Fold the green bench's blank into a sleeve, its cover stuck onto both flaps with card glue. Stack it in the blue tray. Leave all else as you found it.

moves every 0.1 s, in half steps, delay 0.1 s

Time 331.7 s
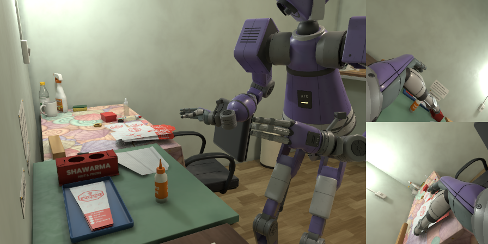C516 R494586595400505497497503600096t515488623i521606624m504606625r487607622e591557617 L547555442419500558554536576096t515512623i521394624m504394625r487393622e671563444

hold
Lt507496501i500497499m500499500
Lt537474501i501491496m500491499r500496499
Lt558443487i503475486m500478495r499487495
Lt551418467i505470479m500461483r497472485
Lt511412453i505470475m500464479r496469480
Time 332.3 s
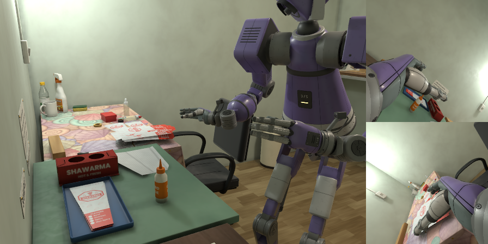C516 R494586595400505497497503600096t515488623i521606624m504606625r487607622e591557617 L547555442419500558554536576089t552489624i522385620m504384624r487388620e671563444

Lt486438464i503484485r496479484
Lt480468481i501495495m501491491
Lt490491495i499502502m500499499r499498498
Lt494506506i493526520m499521514r500511509
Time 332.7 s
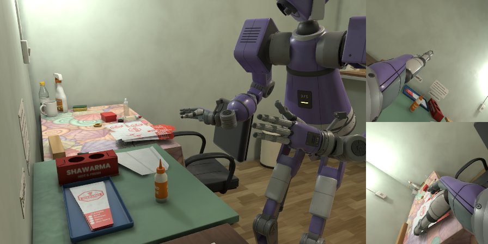C516 R494586595400505497497503600096t515488623i521606624m504606625r487607622e591557617 L547555442419500558554536576033t564401577i526359600m504348604r483358601e671563444

Lt491521512i491558527m499574519r503553521
Lt482535511i493578519m501601485r506591498
Lt471543500i497562506m503581456r507585458
Lt473536494m502536454r504548450
